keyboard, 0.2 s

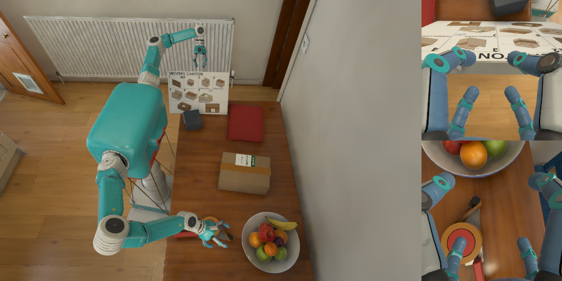R 52 1141 253, 64 76 -10, -64 46 -62, 100, tips 0 -57 123, 57 0 124, 0 57 123, -57 0 123. L -60 1079 1325, -1 86 -51, -72 -36 -60, 49, tips 0 31 123, 31 0 123, 0 -31 123, -32 0 123. Base. Camera 2129, 1 83 56, 100 -1 0

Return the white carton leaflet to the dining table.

L> a4 f16 s8
